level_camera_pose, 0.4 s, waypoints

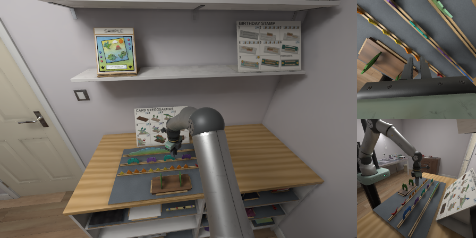R -27 650 595, 1 100 0, 60 -1 80, 14. Base. Camera 1603, 0 55 84, 100 0 0
R493662399501600500560499580014 B500500500

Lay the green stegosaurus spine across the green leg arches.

R488664416500600501519499598014
